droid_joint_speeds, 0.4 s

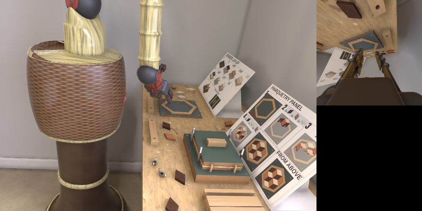R joints 25 2 83 92 84 52 3, 381 74 120, 29 72 -63, -93 36 -1, 40. Torso joints 394. Base. Camera 326 -933 556, 3 90 -43, 99 2 10

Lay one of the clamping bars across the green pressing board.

[-0.55, 0.15, -0.03, -0.02, -0.09, -0.02, -0.12, 0.69, 0.005, 0.000, 0.000, 0.000]
